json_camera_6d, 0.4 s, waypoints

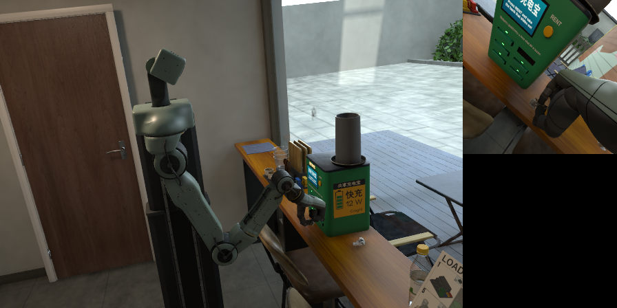R 322 283 1518, 13 94 32, 92 -23 31, 0, tips 22 44 129, 25 62 130, 9 54 76, -13 52 68. Base. Camera 881, -11 -95 -31
{"arm": {"position": [0.322, 0.283, 1.518], "rotation": [-0.368, -0.258, 0.893, 0.921, -0.231, 0.313], "gripper": 0.000, "thumb": [0.022, 0.044, 0.129], "index": [0.025, 0.062, 0.130], "middle": [0.009, 0.054, 0.076], "ring": [-0.013, 0.052, 0.068]}, "base": [0.000, 0.000, 0.000]}

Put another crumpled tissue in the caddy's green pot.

{"arm": {"position": [0.322, 0.283, 1.519], "rotation": [-0.365, -0.254, 0.896, 0.923, -0.229, 0.310], "gripper": 0.001, "thumb": [0.023, 0.051, 0.125], "index": [0.026, 0.055, 0.127], "middle": [0.009, 0.054, 0.076], "ring": [-0.013, 0.052, 0.068]}, "base": [-0.097, 0.000, -0.003]}
